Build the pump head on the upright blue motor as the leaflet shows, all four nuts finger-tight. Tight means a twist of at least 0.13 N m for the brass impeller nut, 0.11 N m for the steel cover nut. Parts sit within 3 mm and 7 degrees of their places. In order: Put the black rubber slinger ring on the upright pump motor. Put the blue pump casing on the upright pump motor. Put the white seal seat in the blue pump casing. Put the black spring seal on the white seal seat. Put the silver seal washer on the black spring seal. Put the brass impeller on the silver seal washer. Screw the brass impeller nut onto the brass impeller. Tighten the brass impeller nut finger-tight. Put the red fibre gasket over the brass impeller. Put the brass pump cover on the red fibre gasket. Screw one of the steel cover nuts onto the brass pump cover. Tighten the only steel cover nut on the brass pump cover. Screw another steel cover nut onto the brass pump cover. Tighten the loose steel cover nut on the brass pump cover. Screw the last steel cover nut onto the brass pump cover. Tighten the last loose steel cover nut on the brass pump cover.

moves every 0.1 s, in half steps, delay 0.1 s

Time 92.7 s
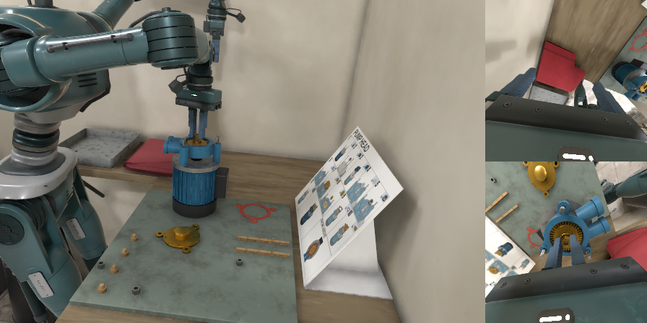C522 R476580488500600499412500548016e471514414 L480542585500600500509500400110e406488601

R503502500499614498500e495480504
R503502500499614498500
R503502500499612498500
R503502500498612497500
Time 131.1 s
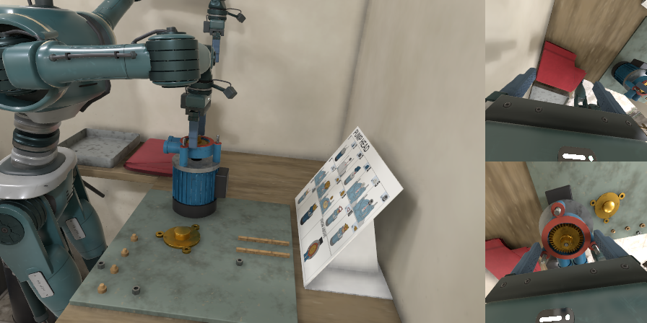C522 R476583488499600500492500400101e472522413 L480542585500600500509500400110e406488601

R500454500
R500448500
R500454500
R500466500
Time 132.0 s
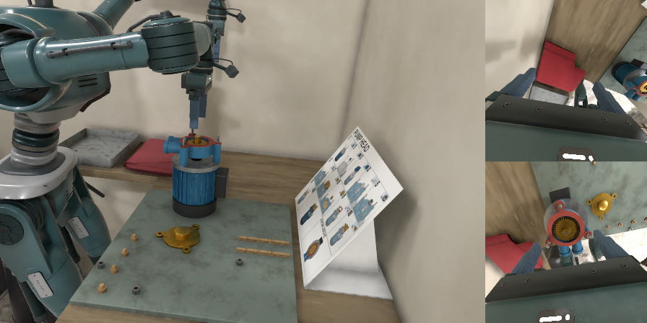C522 R476570488499600501492500400101e471516413 L480542585500600500509500400110e406488601

B500500499
B496502489
B489506471
B482510455
B479512446
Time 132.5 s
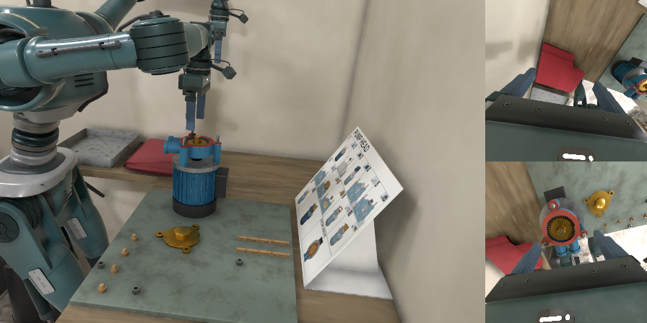C522 R474570484499600501486500401101e467516410 L483542581500600500503500400110e409488601

B481511450
R501500502 B486508463
B494503484
hold
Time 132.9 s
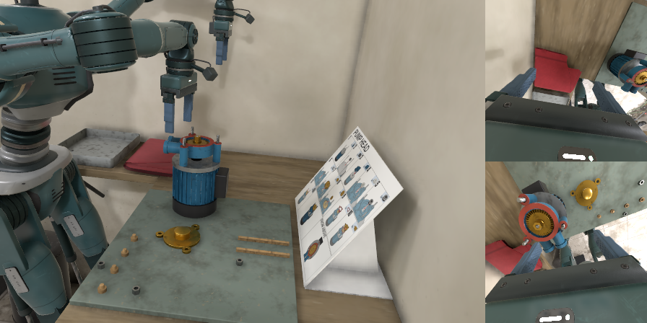C522 R465570475500600501474501403101e448516403 L486541570500600500490500400110e417488599

hold
hold
hold
hold
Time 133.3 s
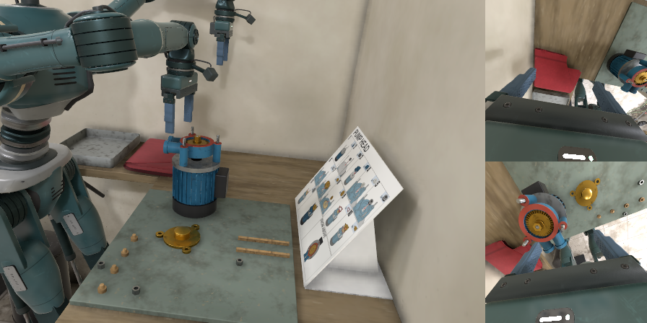C522 R466570476499600501474500403101e447516403 L487542570500600500491500400110e417488599

hold
R505500484500492500460
R510502466500482500460
R515512442500470500460
R520526426500458500465
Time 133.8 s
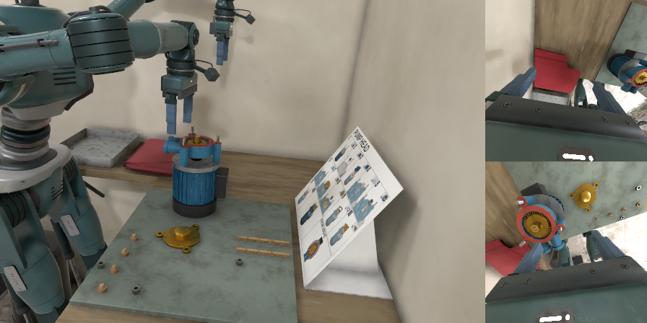C522 R467570472500600501480500402090e446516400 L487542570500600500491500400110e417488599

R523552419500444500500
R520578426500436500500
R514600445500434500500
R508612464500438500500
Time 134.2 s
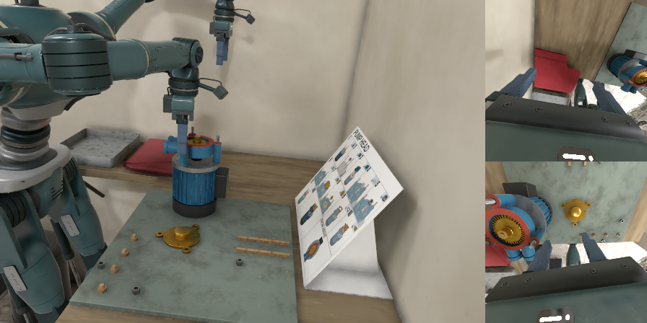C522 R471580457500600501517501401055e441524388 L487542570500600500491500400110e417488599

R506618474500442500500e493548488
R505616476500444500500
R504602482499452498500
R503586488499462498500
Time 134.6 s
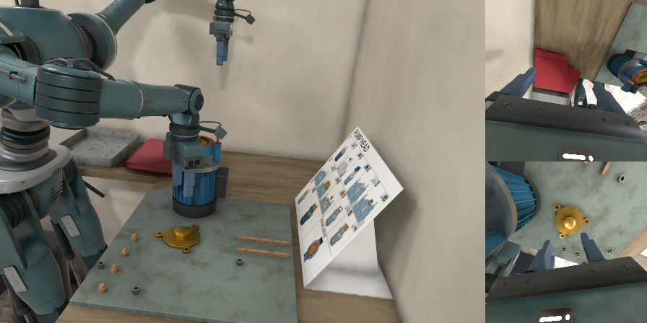C522 R473604450499600500557501418055e440535384 L487542570500600500491500400110e417488599

R502564493500478500500
R502544496502492499500
R500530500
R499520498
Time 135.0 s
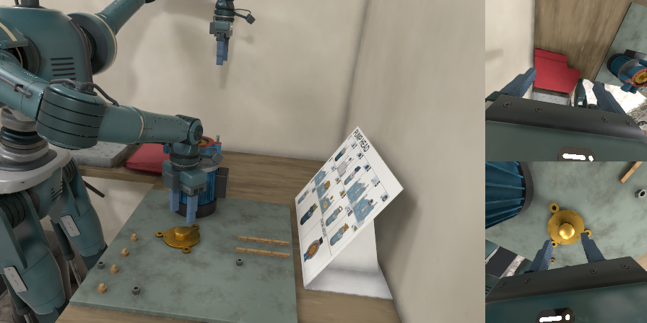C522 R473619448500600500571500430055e440542385 L487542570500600500491500400110e417488599

R500512500
R500508500
hold
hold
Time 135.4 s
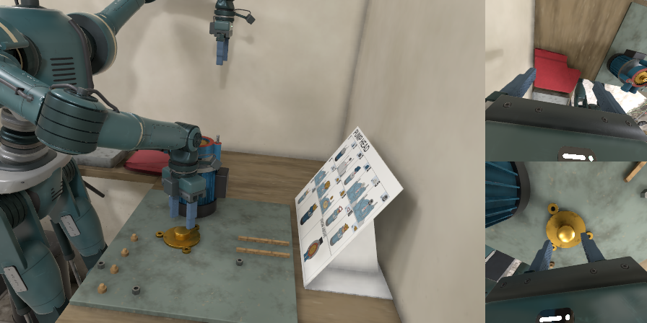C522 R473622448500600500571500429055e439544385 L487542570500600500491500400110e417488599

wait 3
R503512500
R503526500498500501500
R500536500
R500536500
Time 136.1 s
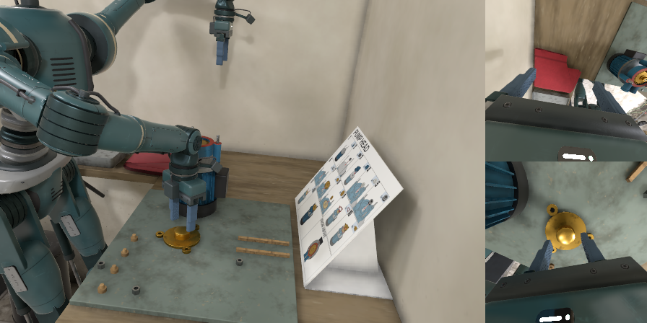C522 R474625448500600500571500429055e440545386 L486542570500600500491500400110e417488599

R500528500
R500520500
hold
hold
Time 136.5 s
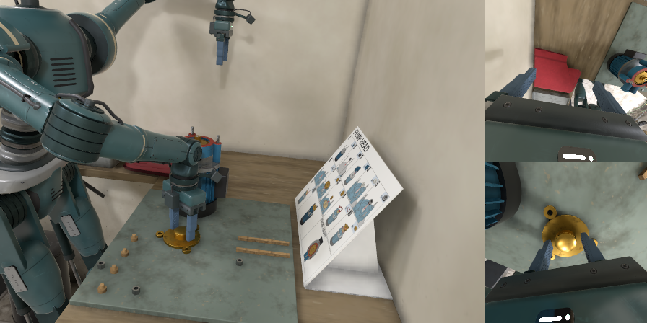C522 R474631448500600499571500429055e440548388 L487542570500600500491500400110e417488599

hold
R500500500500500500479
hold
hold
hold
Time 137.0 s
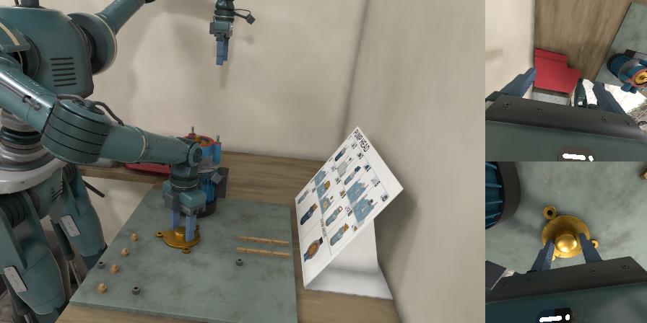C522 R474631448500600499571500429045e440548388 L487542570500600500491500400110e417488599

hold
hold
R500500500500500500492
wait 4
R500478500
R501454502500506500500
R504424505502532499500
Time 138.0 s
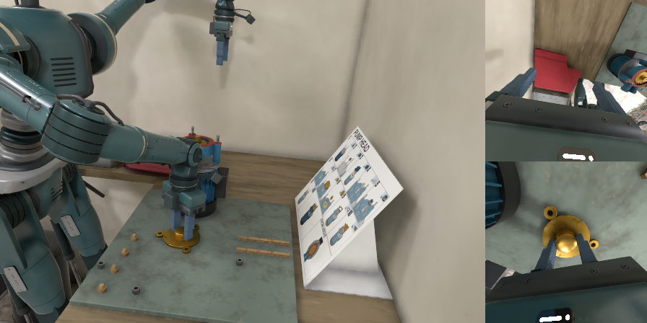C522 R473631448499600499571500429039e440548387 L487542570500600500491500400110e417488599

R500406507500564500500
R503394510499588498500
R501394512500600500500
R501394512500606500500e503454500
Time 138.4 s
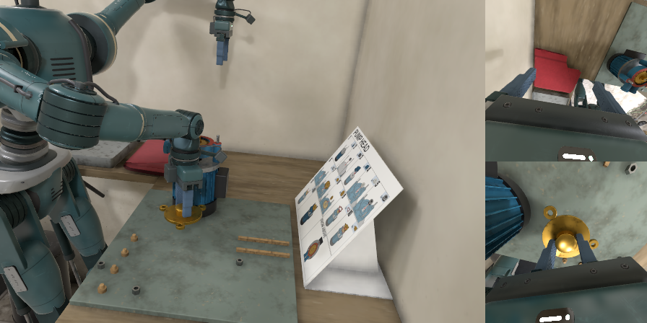C522 R474612449500600500538500407039e440540385 L487542570500600500491500400110e417488599

R501394512500606500500e504448502
R502394513499606498500e504448505
R502398516500608500500e505452511
R502404523500608500500e509452518
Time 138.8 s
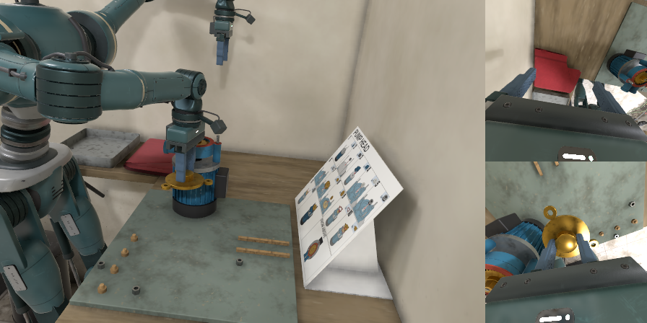C522 R474591452500600500463500407039e440530385 L487542570500600500491500400110e417488599

R504416532500608500500e513456528
R503434548499606498500e518462539
R505450561499606498500e523464552
R507468577499608498500e528470566
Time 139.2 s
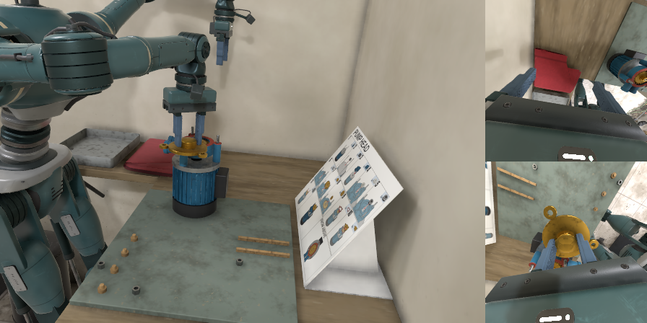C522 R474573458500600501408500460039e443521390 L487542570500600500491500400110e417488599

R508482588500608500500e530474578
R506492592502602499500
R507496587500592497500
R505498568499572498500
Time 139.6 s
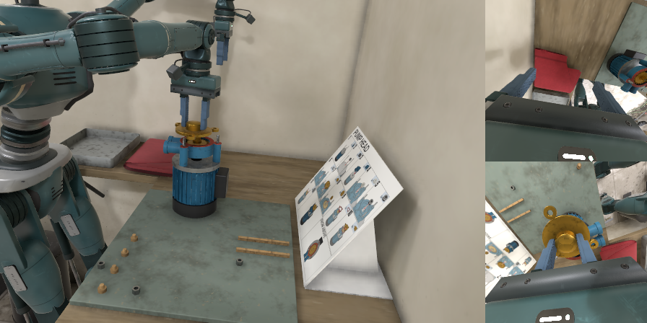C522 R476569474499600501404499527039e449516406 L487542570500600500491500400110e417488599

R503500548500552500500
R502506526502530499500
R501510512502514499500
R501510504
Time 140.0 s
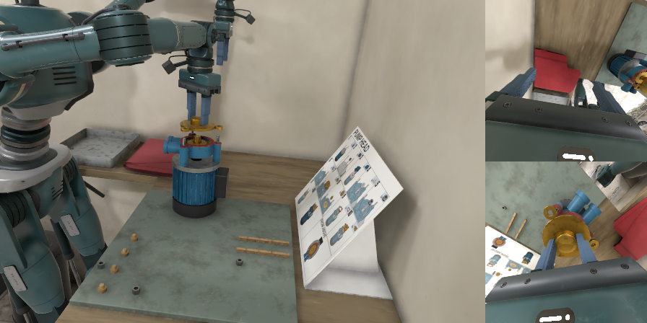C522 R477570487500600501428500569039e451515416 L487542570500600500491500400110e417488599

R500506503
R498502501
hold
hold
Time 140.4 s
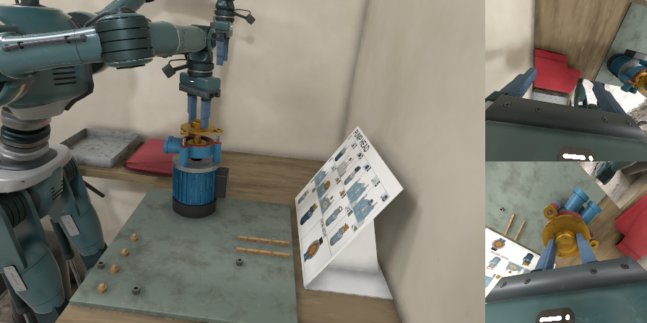C522 R477572488500600501429500570039e451516417 L487542570500600500491500400110e417488599

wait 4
R500500500
R499504498500500497500
R499506498
R500506500
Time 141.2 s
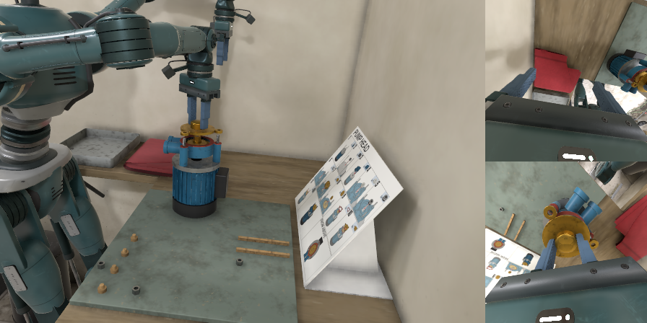C522 R476573488501600501429500570039e451516416 L487542570500600500491500400110e417488599

R500508500
R500508500
R500508500
R500506500
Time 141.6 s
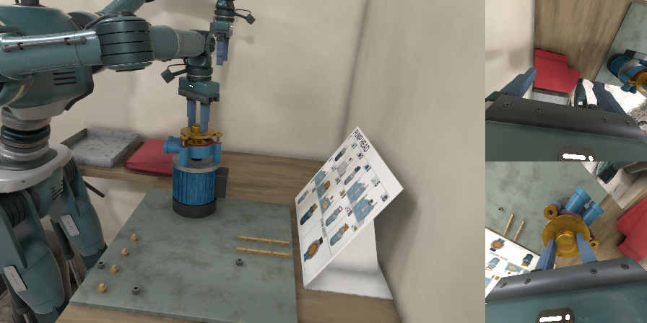C522 R477575488502600501429500570039e451517416 L487542570500600500491500400110e417488599

R500508500
R500508500
R500508500
R498506501
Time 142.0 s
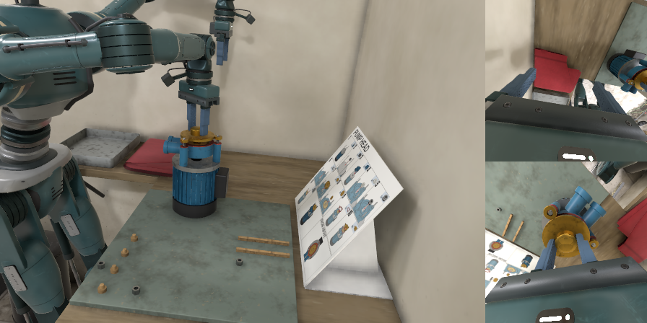C522 R477577488502600501429500570039e452518416 L487542570500600500491500400110e417488599

R498508501
R500508500
R500504500
hold
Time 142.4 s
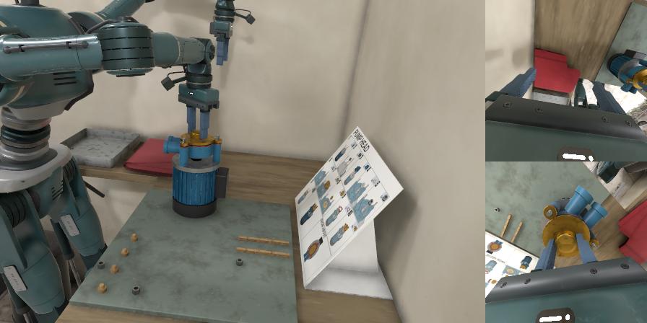C522 R477580488502600501429500570039e452519416 L487542570500600500491500400110e417488599

R499498498
hold
hold
R500500500500500500512
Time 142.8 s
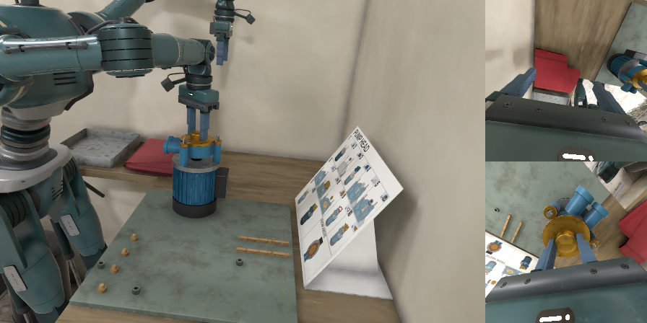C522 R477580488502600502429500570039e452520416 L487542570500600500491500400110e417488599

hold
hold
hold
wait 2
R499480498
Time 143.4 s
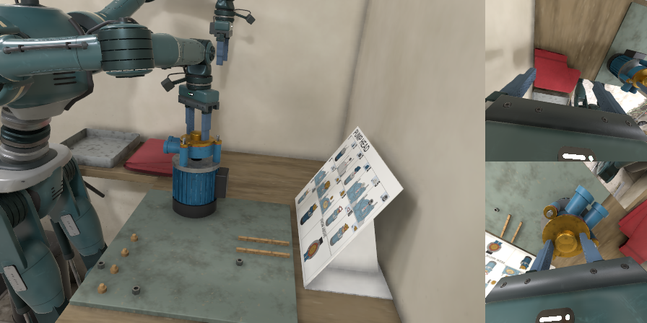C522 R477580488502600502429500570051e452520416 L487542570500600500491500400110e417488599

R496456495500498500476
R485436476500484500500
R472436451500468500500
R455458421500446500500
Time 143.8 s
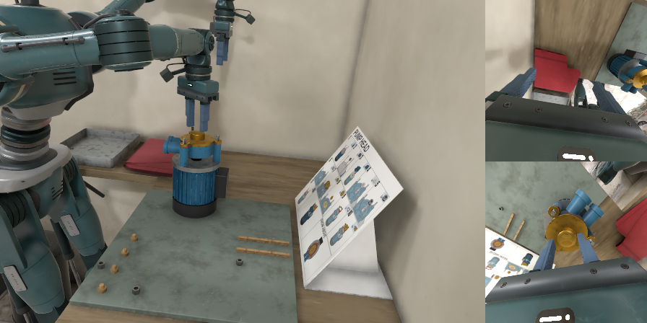C522 R475572486502600502426500567039e451516414 L487542570500600500491500400110e417488599

R442492401498428501500
R440524395500420503500
R440548398500420503500
R445568404498420501500e447542405
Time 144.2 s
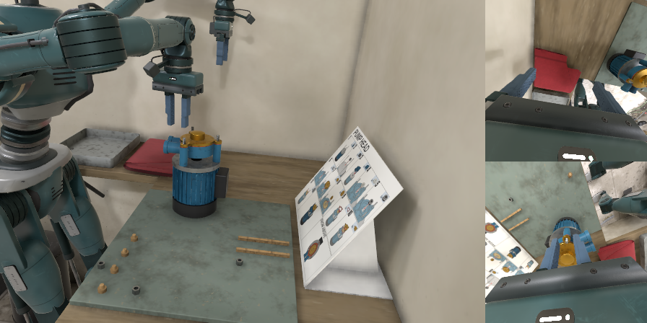C522 R465569467502600502404501526027e444516394 L487542570500600500491500400110e417488599

R447580410498420501500e444542417
R449582416498422501500
R449584416498422501500
R450582415500424500500
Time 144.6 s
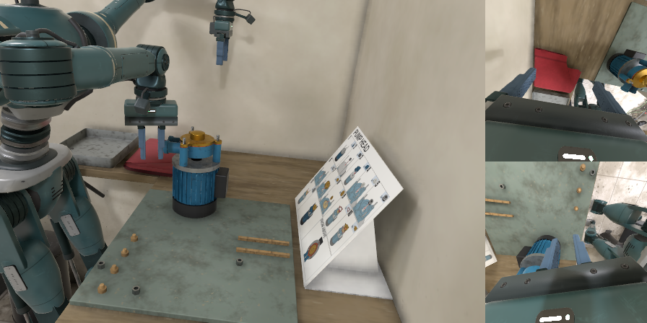C522 R453584448501600502405501469027e432526375 L487542570500600500491500400110e417488599

R450584415500424500500
R450582415500422500500
R451582417498422501500
R458576426498430501500
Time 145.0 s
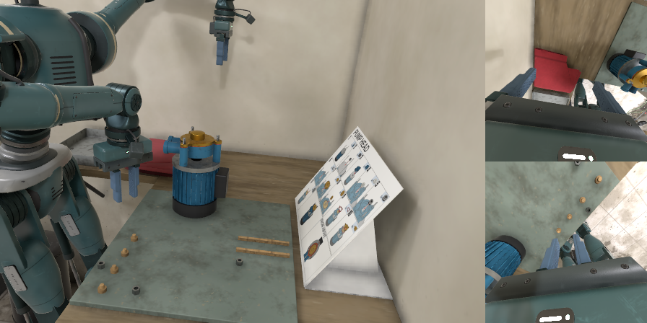C522 R443602430500600501435501424027e414534361 L487542570500600500491500400110e417488599

R463570440500438500500
R476558461500460500500
R486544478499482498500
R496532491499494498500
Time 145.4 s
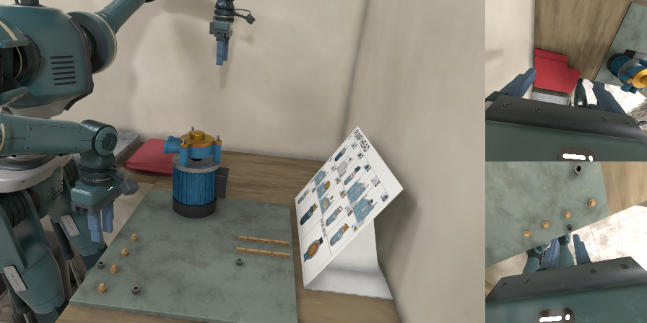C522 R436617417500600501473501404027e399538355 L486542570500600500491500400110e417488599

R499524496e506500501
R500514500
R500508500
R500504500
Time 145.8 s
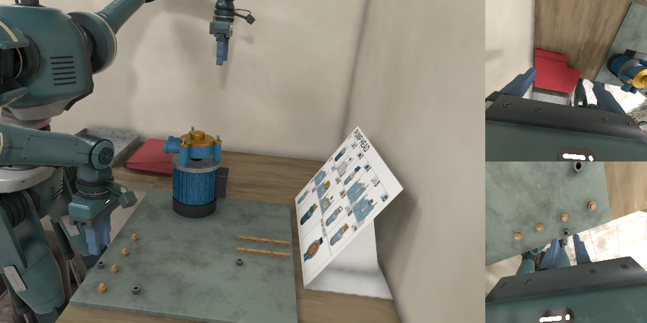C522 R435622416501600500475501403027e400539356 L487542570500600500491500400110e417488599

hold
hold
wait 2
R500516500498502501500
R500532500
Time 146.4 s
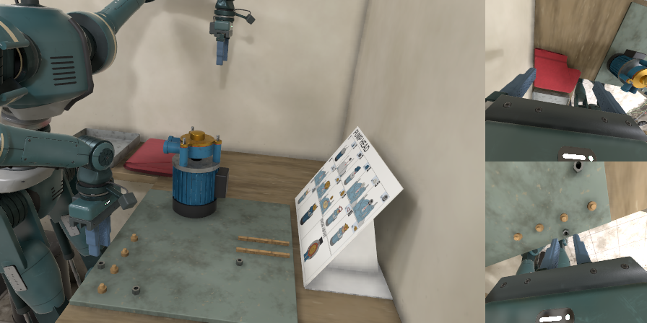C522 R435623416501600500475500403027e400539356 L487542570500600500491500400110e417488599

R500542500501502502500
R500544500501502502500
R498534501
R500522500
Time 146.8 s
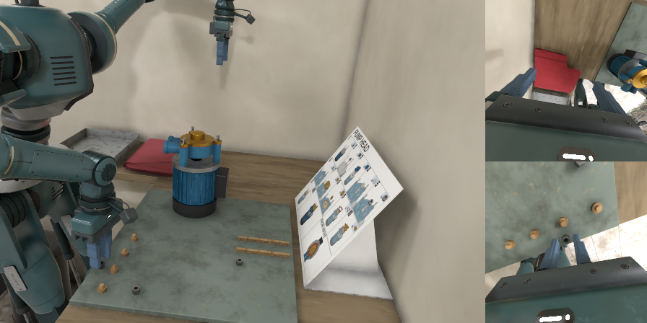C522 R435632416499600500474500404027e403542357 L487542570500600500491500400110e417488599

R500510500
hold
hold
hold
R500500500500500500482
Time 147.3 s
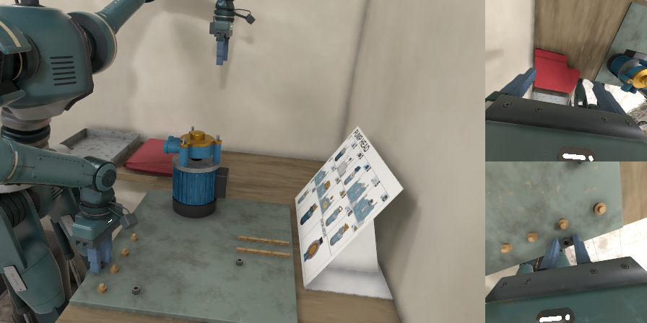C522 R435634416499600500474500404027e404544357 L487542570500600500491500400110e417488599

hold
hold
hold
R500500500500500500494
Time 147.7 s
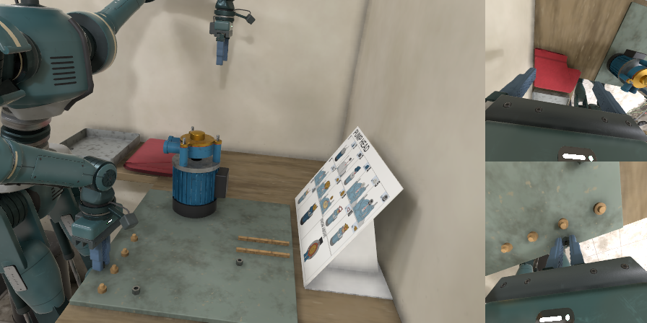C522 R435634416499600500474500404013e404544357 L487542570500600500491500400110e417488599

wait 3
R502478503
R504456509500498500500
R514434532500488500500
R526422555500476500500
R535416578498468501500e582472534
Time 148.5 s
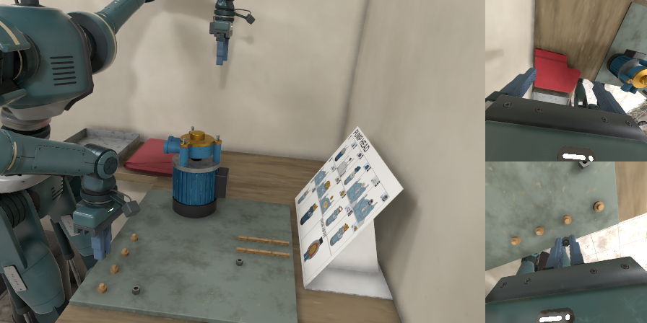C522 R436625419500600501477500403013e404541357 L486542570500600500491500400110e417488599

R539416590500464500500
R543416595500462500500
R541418594500462500500
R541418594500462500500
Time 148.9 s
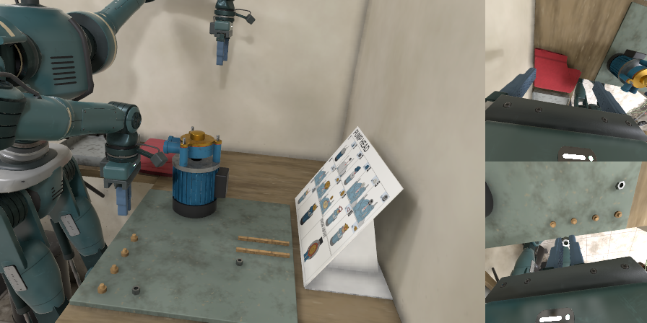C522 R444608437500600500502500400013e423535367 L487542570500600500491500400110e417488599

R543418595500460500500
R541418594500462500500
R541418594501462502500
R541418594501462502500e548454586
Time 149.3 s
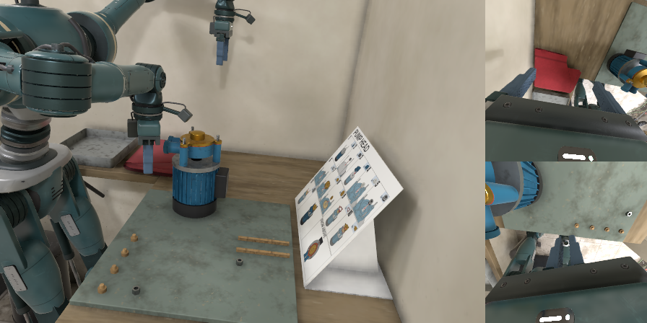C522 R453590456500600499530499405013e439527384 L487542570500600500491500400110e417488599

R543420595500462500500
R546432603502462499500
R546448607502462499500
R547470605502464499500
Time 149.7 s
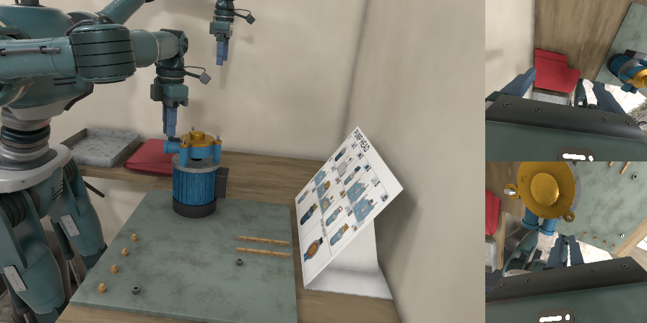C522 R461574477499600499555500417013e449519404 L486542570500600500491500400110e417488599

R544486597500468500500
R533500575500476500500
R523506552500482497500
R516512528500490497500
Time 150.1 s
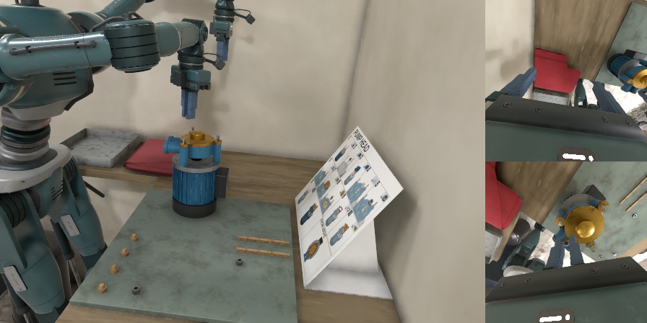C522 R470569497498600499573501432013e453518425 L487542570500600500491500400110e417488599

R509514513502496499500
R504514505
R501510502
R500506500
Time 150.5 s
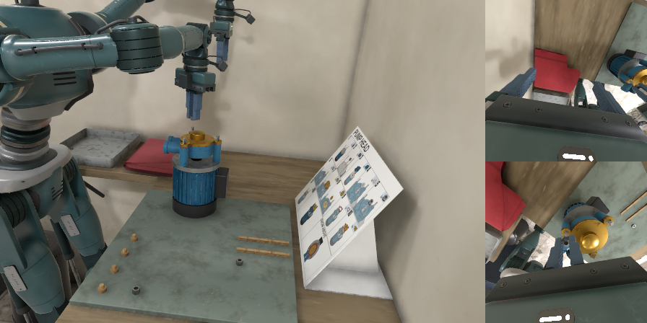C522 R472572501499600499576500435013e453520429 L487542570500600500491500400110e417488599

hold
hold
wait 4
R500502500
R499506498
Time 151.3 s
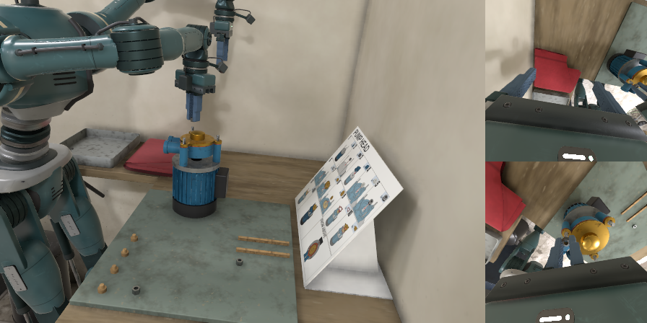C522 R472572501499600499576500435013e453520429 L487542570500600500491500400110e417488599

R499510498
R499510498
R500510500
R500510500
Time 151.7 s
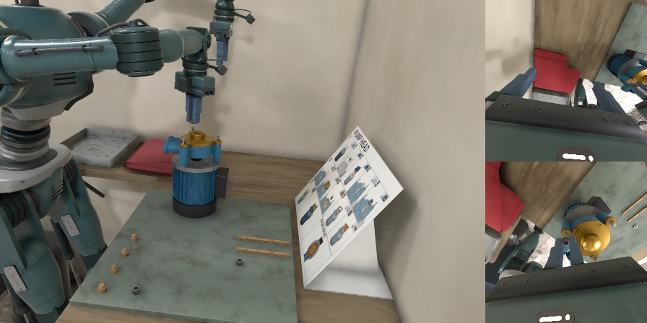C522 R472574501499600499576500435013e453521429 L487542570500600500491500400110e417488599

R500512500
R500512500
R500510500
R500510500
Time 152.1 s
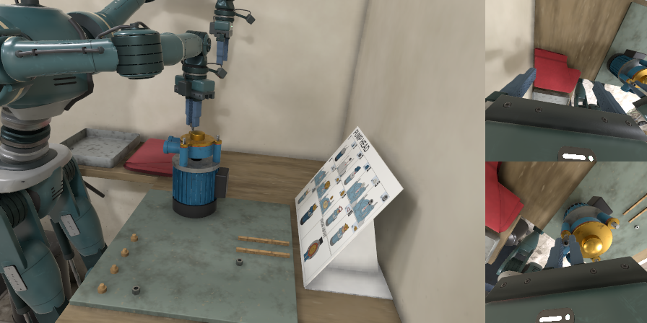C522 R472577501499600499576500435013e453522429 L487542570500600500491500400110e417488599

R500510500
R500510500
R500508500
hold
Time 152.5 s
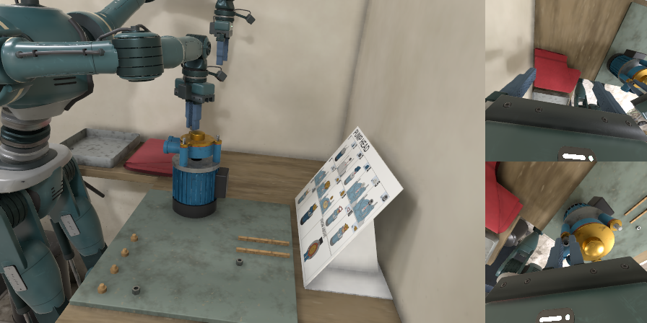C522 R472579501499600499576500435013e454523429 L487542570500600500491500400110e417488599

hold
R500502500500546500500
R500502500499594498500e498488501
R500502500499616498500
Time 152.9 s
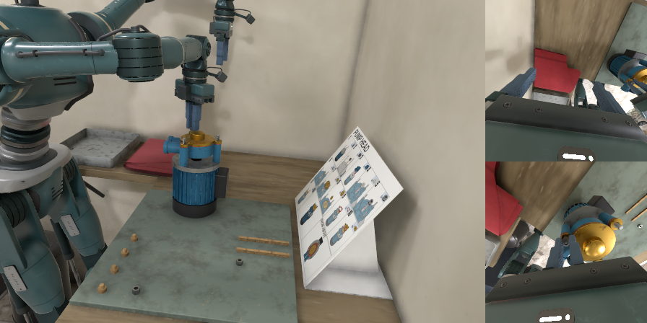C522 R472579501499600500568500427013e454523429 L487542570500600500491500400110e417488599

R500502500500616500500
R500502500500616500500
R500502500499618498500
R500502500499618498500
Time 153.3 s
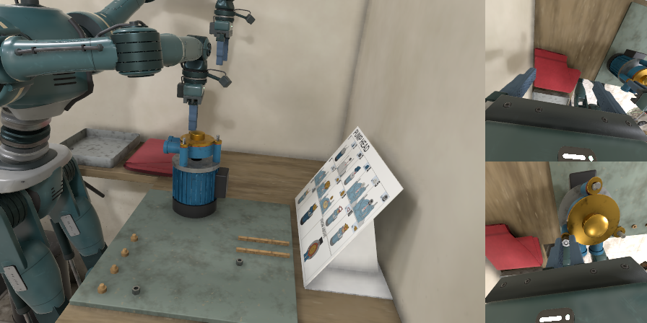C522 R472579501499600500491500400013e453521428 L486542570500600500491500400110e417488599

R500502500499618498500e497484500
R500502500500618500500
R500502500499618498500
R500502500499618498500
